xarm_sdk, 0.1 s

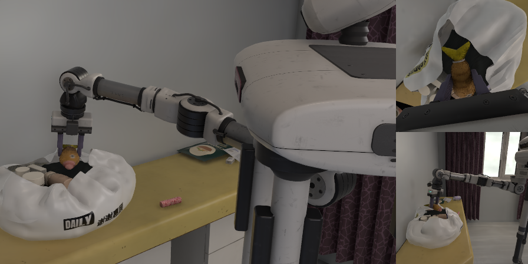R 597 655 176, 12 13 -98, 29 -95 -9, 43. Camera -760 273 687, 95 1 -30, 2 -100 4
arm.set_servo_cartesian([596.9, 654.8, 175.8, -174.5, -8.8, 16.1])
arm.set_gripper_position(330)

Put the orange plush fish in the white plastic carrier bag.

arm.set_servo_cartesian([596.7, 655.8, 152.8, -175.0, -8.9, 16.2])
arm.set_gripper_position(318)
